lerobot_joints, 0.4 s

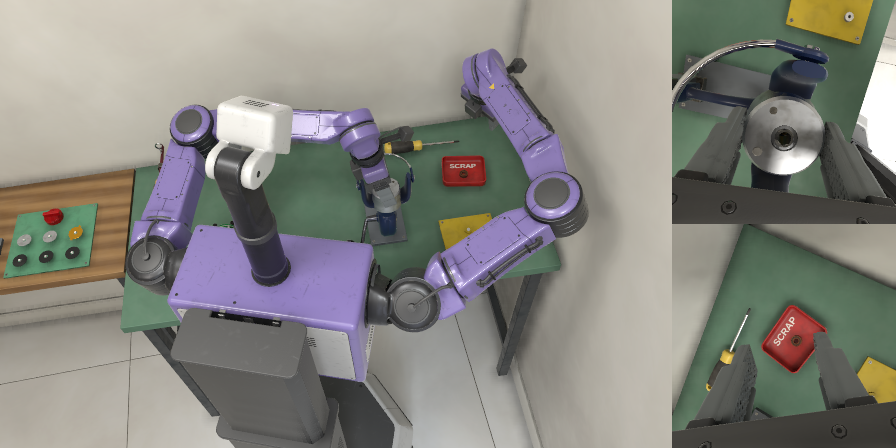R joints 133 54 53 91 74 88 43, 599 -342 227, 35 -7 -93, -58 -80 -16, 50. L joints 104 5 93 95 71 95 -6, 391 -143 188, 8 -24 -97, -93 -36 1, 63. Torso joints 639. Base. Camera -450 -303 1281, 55 19 -82, 19 -98 -9
{"right_j1.pos": 133.5, "right_j2.pos": 54.0, "right_j3.pos": 52.7, "right_j4.pos": 91.3, "right_j5.pos": 74.3, "right_j6.pos": 87.6, "right_j7.pos": 43.2, "right_grip.pos": 54, "left_j1.pos": 104.2, "left_j2.pos": 4.7, "left_j3.pos": 92.8, "left_j4.pos": 95.3, "left_j5.pos": 70.8, "left_j6.pos": 94.6, "left_j7.pos": -5.8, "left_grip.pos": 67, "t1.pos": 638.8, "forward.pos": 0.0, "left.pos": 0.0, "turn_left.pos": 0.0}

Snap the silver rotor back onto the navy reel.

{"right_j1.pos": 133.5, "right_j2.pos": 54.0, "right_j3.pos": 52.7, "right_j4.pos": 91.3, "right_j5.pos": 74.3, "right_j6.pos": 87.6, "right_j7.pos": 43.3, "right_grip.pos": 54, "left_j1.pos": 103.0, "left_j2.pos": 5.0, "left_j3.pos": 91.9, "left_j4.pos": 96.4, "left_j5.pos": 69.9, "left_j6.pos": 93.3, "left_j7.pos": -4.6, "left_grip.pos": 56, "t1.pos": 638.9, "forward.pos": -0.1, "left.pos": 0.0, "turn_left.pos": 0.0}
